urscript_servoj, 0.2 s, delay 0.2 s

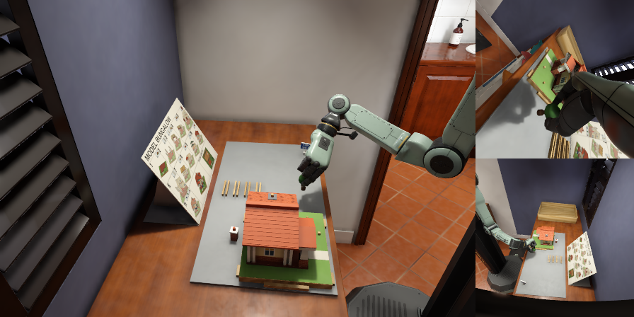R joints 22 0 105 46 -100 -116, 499 -1 109, 43 8 -90, -11 99 3, 18, tips 20 30 148, 21 79 150, 8 54 76, -13 52 68. Torso joints 811. Base. Camera 419 915 809, 27 -78 -57, -95 -32 -1
servoj([0.3783, 0.0019, 1.8315, 0.8112, -1.7404, -2.0236])
rq_move(215)
set_thumb([0.020, 0.030, 0.148])
set_index([0.021, 0.079, 0.150])
set_middle([0.008, 0.054, 0.076])
set_ring([-0.013, 0.052, 0.068])
set_torso([0.811])
set_base([0.000, 0.000, 0.0000])

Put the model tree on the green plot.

servoj([0.1782, -0.0874, 1.9353, 0.7982, -1.6683, -1.9280])
rq_move(249)
set_thumb([0.021, 0.045, 0.145])
set_index([0.023, 0.065, 0.146])
set_middle([0.008, 0.053, 0.077])
set_ring([-0.013, 0.051, 0.068])
